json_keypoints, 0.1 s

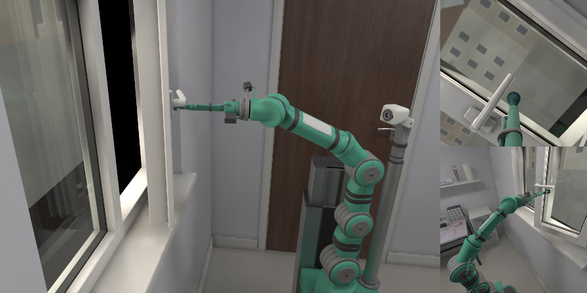R 151 -595 1432, 7 -100 0, -70 -5 -71, 40. Camera 1185 -314 1754, -91 -12 -39, -13 99 1
{"arm": {"points": [142.3, -475.0, 1431.8, 172.0, -593.0, 1453.6, 129.8, -596.3, 1411.1]}}

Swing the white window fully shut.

{"arm": {"points": [170.9, -462.8, 1421.7, 197.4, -581.9, 1442.3, 155.0, -583.6, 1399.9]}}
